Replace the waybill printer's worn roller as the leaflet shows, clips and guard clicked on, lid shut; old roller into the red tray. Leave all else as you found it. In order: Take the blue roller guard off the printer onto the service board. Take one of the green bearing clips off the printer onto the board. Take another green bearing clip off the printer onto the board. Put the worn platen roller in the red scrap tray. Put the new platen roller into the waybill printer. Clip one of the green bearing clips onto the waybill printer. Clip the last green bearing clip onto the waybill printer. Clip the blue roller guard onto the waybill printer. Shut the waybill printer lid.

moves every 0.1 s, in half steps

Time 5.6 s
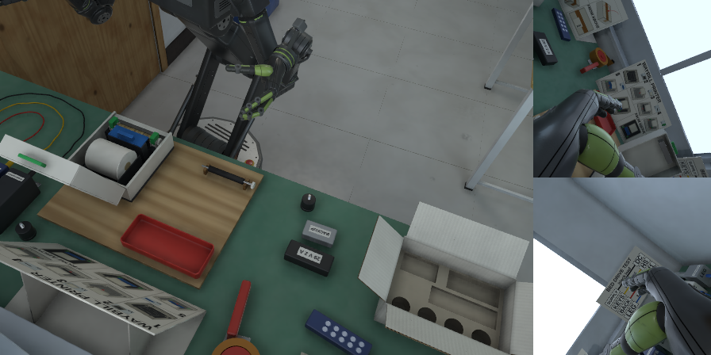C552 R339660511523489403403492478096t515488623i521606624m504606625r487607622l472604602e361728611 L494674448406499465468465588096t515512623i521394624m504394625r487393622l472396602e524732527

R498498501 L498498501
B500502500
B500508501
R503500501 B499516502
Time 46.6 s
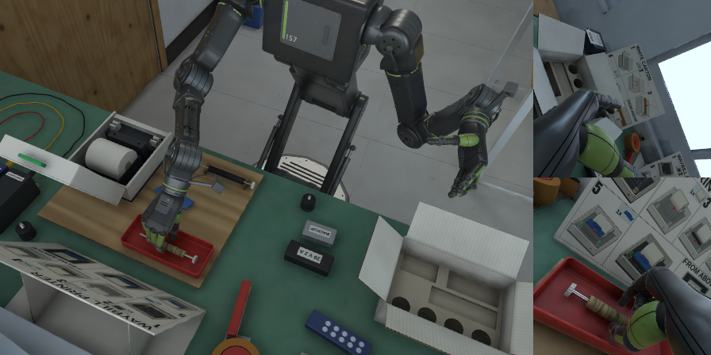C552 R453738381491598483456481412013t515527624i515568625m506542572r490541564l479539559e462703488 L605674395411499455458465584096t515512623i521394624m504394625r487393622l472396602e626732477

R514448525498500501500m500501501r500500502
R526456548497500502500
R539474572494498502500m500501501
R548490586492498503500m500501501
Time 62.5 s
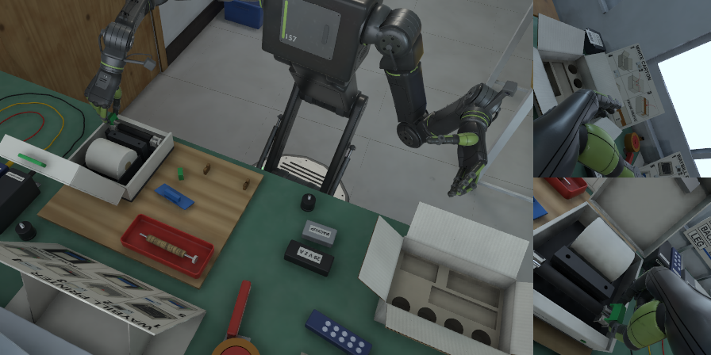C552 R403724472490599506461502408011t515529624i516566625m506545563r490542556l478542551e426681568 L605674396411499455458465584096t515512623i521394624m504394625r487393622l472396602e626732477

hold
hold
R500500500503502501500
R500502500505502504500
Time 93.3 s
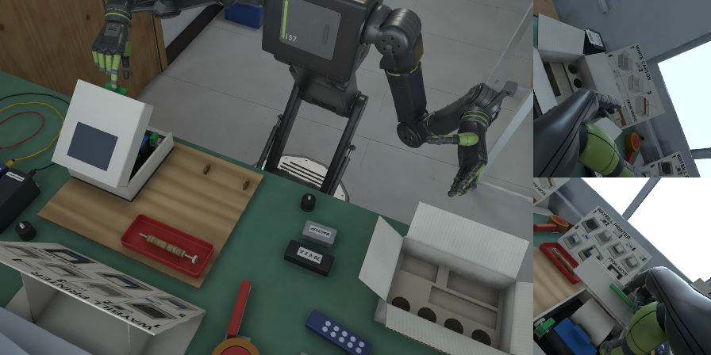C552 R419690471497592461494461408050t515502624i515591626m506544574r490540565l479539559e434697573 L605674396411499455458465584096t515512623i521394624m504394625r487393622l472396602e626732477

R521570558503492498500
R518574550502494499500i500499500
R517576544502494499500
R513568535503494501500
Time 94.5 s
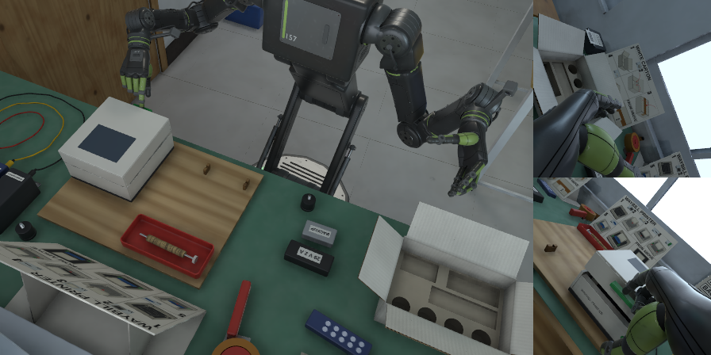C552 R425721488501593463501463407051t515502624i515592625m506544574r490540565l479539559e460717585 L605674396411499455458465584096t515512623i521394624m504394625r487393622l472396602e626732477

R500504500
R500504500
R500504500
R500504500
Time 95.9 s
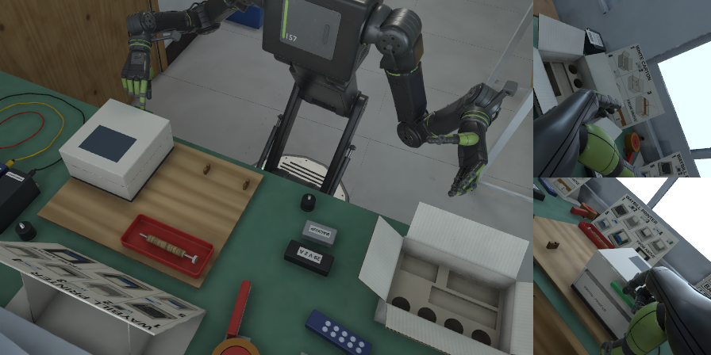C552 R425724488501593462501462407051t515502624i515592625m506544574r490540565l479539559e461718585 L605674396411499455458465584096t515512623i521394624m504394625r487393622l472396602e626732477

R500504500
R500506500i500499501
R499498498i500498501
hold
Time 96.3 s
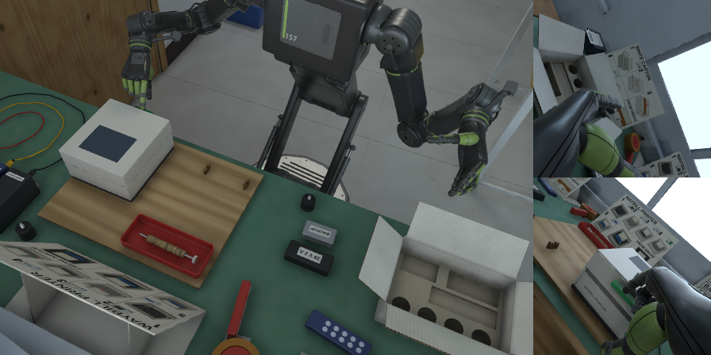C552 R425724488501593462501462407052t515502624i515593625m506544574r490540565l479539559e462718585 L605674396411499455458465584096t515512623i521394624m504394625r487393622l472396602e626732477

hold
Ri500498500
R499502498500500500500
Ri500498500
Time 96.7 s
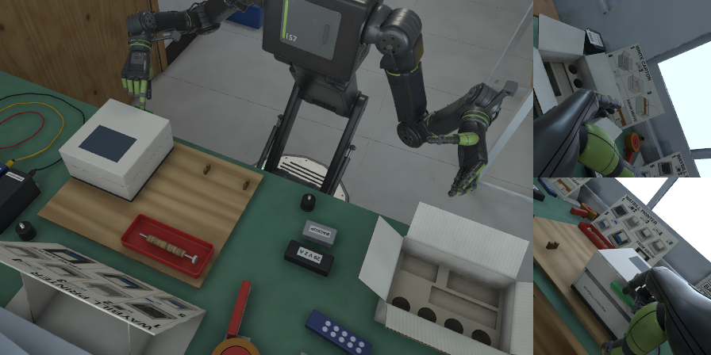C552 R425724488501592462501462408051t515502624i515592625m506544574r490540565l479539559e461718585 L605674396411499455458465584096t515512623i521394624m504394625r487393622l472396602e626732477

R499494503
R498474511
R495454518t500491500i500509500
R490444521t500486499i500515498
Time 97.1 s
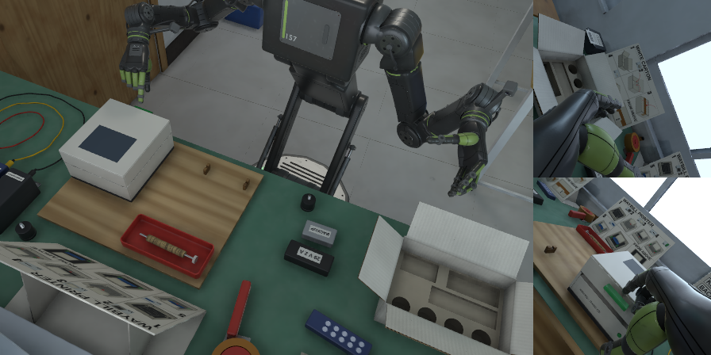C552 R424717491500593462501462407058t515497625i515597626m506544574r490540565l479539559e460716586 L605674396411499455458465584096t515512623i521394624m504394625r487393622l472396602e626732477

R484442523
R477444524
R473448525
R472448523
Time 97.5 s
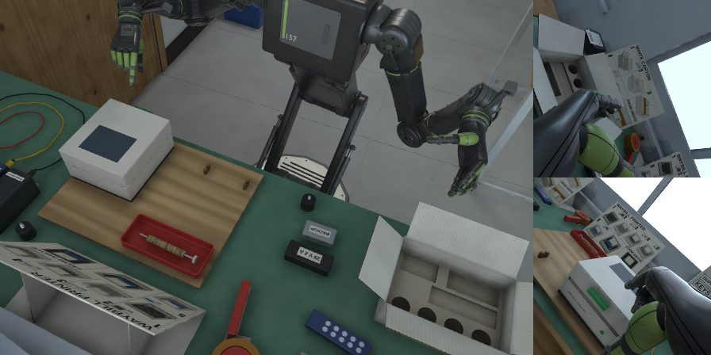C552 R419705497501593462501462407070t515488623i515603624m506544574r490540565l479539559e455711587 L605674396411499455458465584096t515512623i521394624m504394625r487393622l472396602e626732477

R474450522
R478454521
R482464516
R490482507
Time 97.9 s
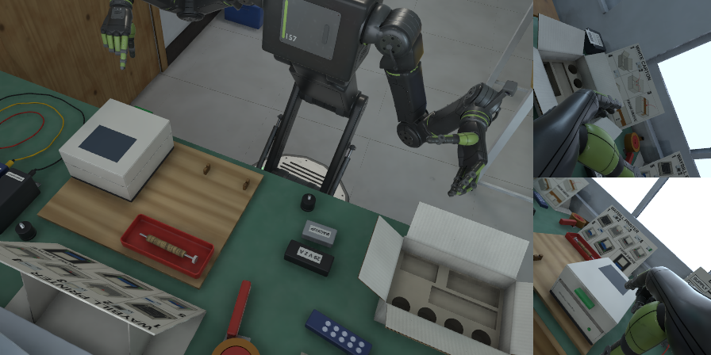C552 R415697501501593462500462407070t515488623i515603624m506544574r490540565l479539559e450707587 L605674396411499455458465584096t515512623i521394624m504394625r487393622l472396602e626732477

hold
hold
hold
hold
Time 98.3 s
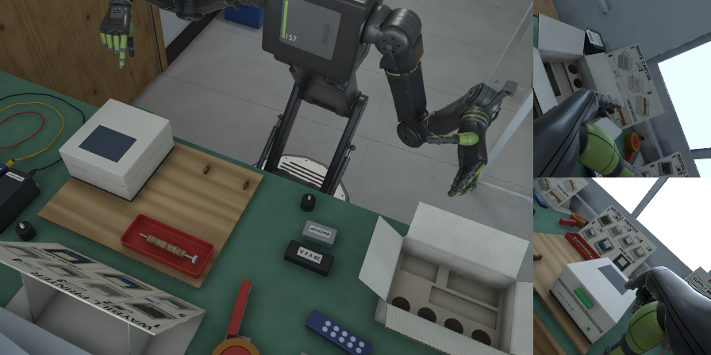C552 R415697501501593462500462407070t515488623i515603624m506544574r490540565l479539559e449706587 L605674396411499455458465584096t515512623i521394624m504394625r487393622l472396602e626732477

hold
R501500497
hold
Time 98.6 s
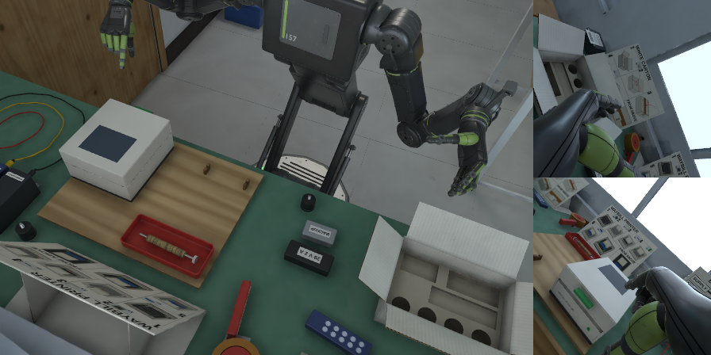C552 R415697501501593462500462407070t515488623i515603624m506544574r490540565l479539559e449706587 L605674396411499455458465584096t515512623i521394624m504394625r487393622l472396602e626732477

hold
hold
hold
hold
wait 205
done
